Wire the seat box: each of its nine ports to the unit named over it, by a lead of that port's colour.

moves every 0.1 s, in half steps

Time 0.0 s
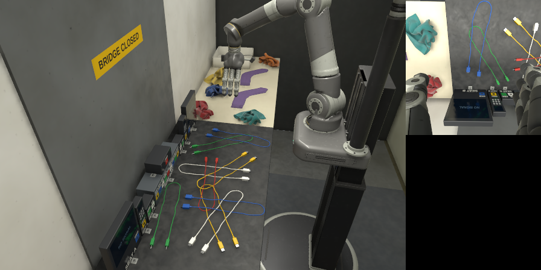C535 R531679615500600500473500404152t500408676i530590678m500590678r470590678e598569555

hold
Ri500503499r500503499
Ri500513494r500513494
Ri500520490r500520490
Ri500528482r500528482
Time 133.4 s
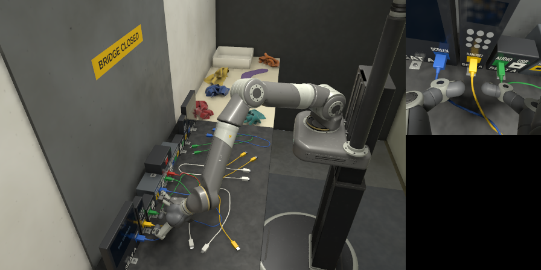C535 R447745448431570517516492598026t500474657i530625656m500523660r470623659e533627495

R585480491499444484500e512420571
R585486491500436483500r500503497
R579492491500434483500
R578496492502434484500
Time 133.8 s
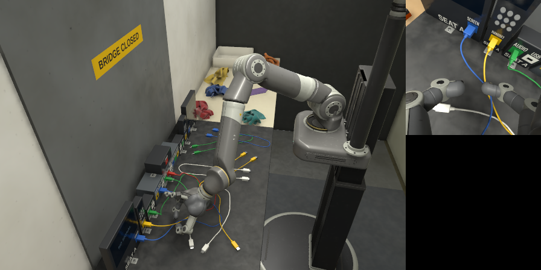C535 R463742446436576491476491597026t500474657i530625657m500523660r470623659e536612511

R578496492503434489500
R577500491503434492500
R577504491502432493500
R575506492502432496500
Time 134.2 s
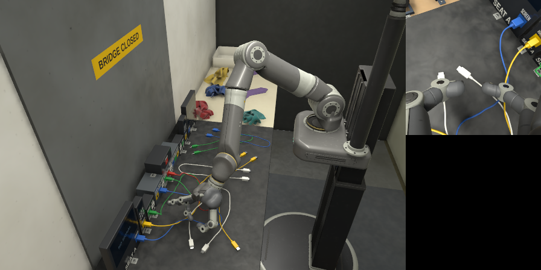C535 R483742443456582462427492568026t500474657i530625657m500524660r470622659e537606524

R574508491499434499500
R571510491494434500500
R567514492493432501500
R561516495490432501500
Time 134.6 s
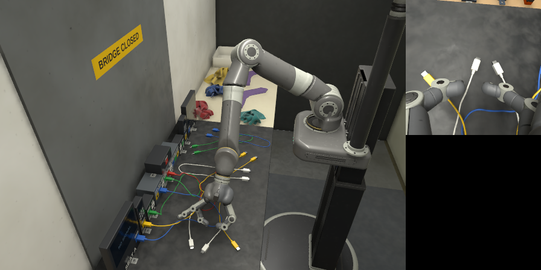C535 R498743441476581446405492530026t500474657i530625657m500524660r470622659e535611537

R557518493487434501500
R548520493483436500500
R540522495482436498500e475576538
R526524498483442497500e477570516
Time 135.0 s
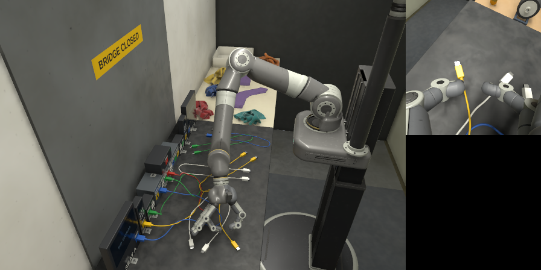C535 R511747439506575434402491481026t500474657i530625657m500524660r470622659e530625548

R514522498487452495500e479564504
R506522500490466495500e482554495
R499520501494480497500e487540495
R499512501e493524498
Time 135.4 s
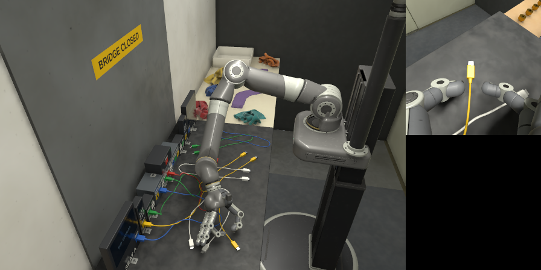C535 R514752439530568434413491451026t500474657i530625657m500524660r470622659e526636548

R500502500499498499500e499506499
Re500498497
R500500500
R500502500m500499500r500502498
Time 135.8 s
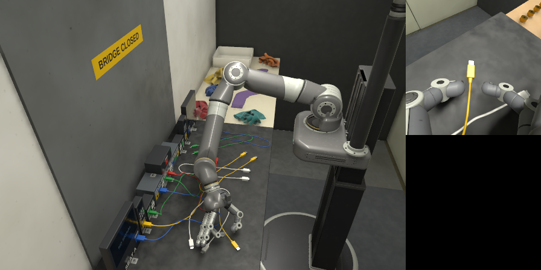C535 R514753439531568433414491450026t500474657i530625657m500524660r470622659e526637548

R501512501500502503500t500502499i500499501m500496498r500501499
R503522500t500500501i500499500m500499500r500502498
R503526500t500501500r500504496
R501522499500502500500t500500501i500501499
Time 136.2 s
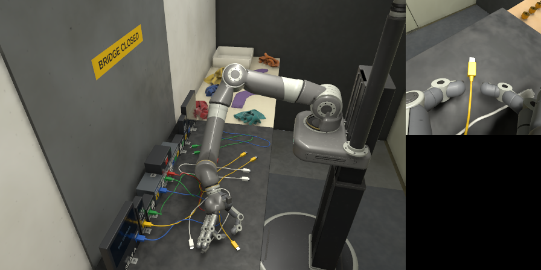C535 R514756439530568433414490451023t500475657i530623659m500522659r470621660e525640548

R506514492i500505496
R510504482i500505496r500503497
R513502476r500503497
R512504478
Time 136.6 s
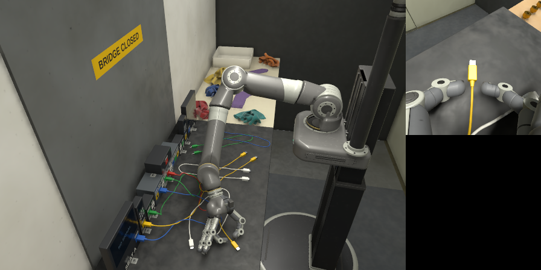C535 R516758436529568433413489452024t500475658i530624657m500522660r470623659e525641546

R509504489r500503497
R504504496r500503497
R501504499r500499500
Rr500499500
hold
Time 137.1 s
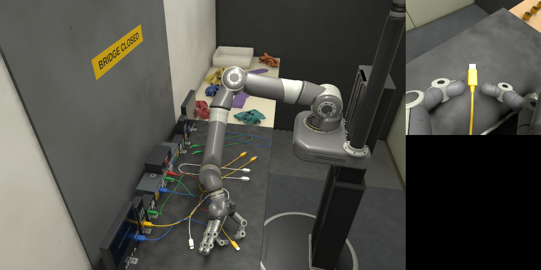C535 R517759434528568433413489452024t500475658i530623658m500522660r470623658e524642545

Rr500499500
Rt500504500m500496500r500503497
Rt500505500m500495500r500502498
Rt500505500m500495500
Rt500504500m500495500
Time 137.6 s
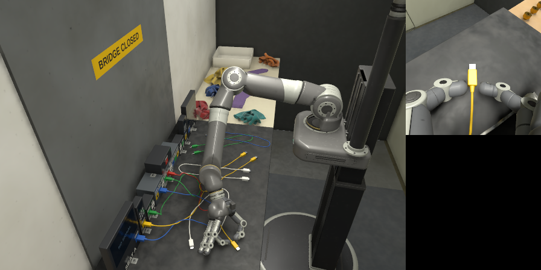C535 R517759434528568433413488452016t500479658i530623658m500518660r470624658e524642545

Rt500503500m500495500r500501499
Rt500503500m500495500
Rt500504500m500499500
Rt500502498i500500499m500495497r500499500
